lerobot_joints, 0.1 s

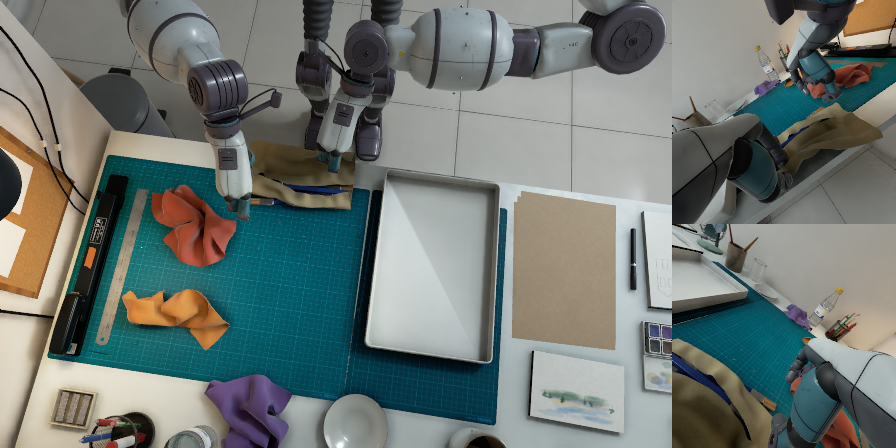R joints 28 37 -36 117 15 -73 39, 588 -150 55, 1 0 -100, 99 12 1, 36, tips 23 20 141, 22 98 146, 8 55 93. L joints 56 41 -87 127 4 -79 85, 466 12 47, 3 -7 -100, -99 11 -3, 0, tips 22 -50 151, 29 -69 154, 6 -69 153. Torso joints 529. Base. Camera 924 78 1038, -29 -3 -96, -14 99 1
{"right_j1.pos": 28.2, "right_j2.pos": 36.8, "right_j3.pos": -36.2, "right_j4.pos": 117.3, "right_j5.pos": 14.9, "right_j6.pos": -72.6, "right_j7.pos": 39.2, "right_grip.pos": 30, "right_thumb_x.pos": 22.9, "right_thumb_y.pos": 19.6, "right_thumb_z.pos": 141.2, "right_index_x.pos": 22.2, "right_index_y.pos": 97.9, "right_index_z.pos": 145.6, "right_middle_x.pos": 8.1, "right_middle_y.pos": 54.7, "right_middle_z.pos": 93.2, "left_j1.pos": 56.2, "left_j2.pos": 40.9, "left_j3.pos": -86.8, "left_j4.pos": 126.8, "left_j5.pos": 4.5, "left_j6.pos": -79.2, "left_j7.pos": 84.5, "left_grip.pos": 0, "left_thumb_x.pos": 21.5, "left_thumb_y.pos": -50.2, "left_thumb_z.pos": 151.2, "left_index_x.pos": 29.4, "left_index_y.pos": -69.3, "left_index_z.pos": 153.5, "left_middle_x.pos": 5.9, "left_middle_y.pos": -69.4, "left_middle_z.pos": 153.4, "t1.pos": 529.1, "forward.pos": 0.0, "left.pos": 0.0, "turn_left.pos": 0.0}

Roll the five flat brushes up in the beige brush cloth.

{"right_j1.pos": 28.1, "right_j2.pos": 36.6, "right_j3.pos": -36.2, "right_j4.pos": 116.8, "right_j5.pos": 14.7, "right_j6.pos": -72.2, "right_j7.pos": 39.1, "right_grip.pos": 25, "right_thumb_x.pos": 24.5, "right_thumb_y.pos": 24.3, "right_thumb_z.pos": 133.4, "right_index_x.pos": 24.2, "right_index_y.pos": 93.8, "right_index_z.pos": 137.5, "right_middle_x.pos": 8.1, "right_middle_y.pos": 54.6, "right_middle_z.pos": 93.1, "left_j1.pos": 56.2, "left_j2.pos": 40.9, "left_j3.pos": -86.8, "left_j4.pos": 126.8, "left_j5.pos": 4.5, "left_j6.pos": -79.2, "left_j7.pos": 84.5, "left_grip.pos": 0, "left_thumb_x.pos": 22.9, "left_thumb_y.pos": -55.5, "left_thumb_z.pos": 149.4, "left_index_x.pos": 29.9, "left_index_y.pos": -64.7, "left_index_z.pos": 152.2, "left_middle_x.pos": 5.9, "left_middle_y.pos": -68.8, "left_middle_z.pos": 153.1, "t1.pos": 529.2, "forward.pos": 0.1, "left.pos": 0.2, "turn_left.pos": 0.0}
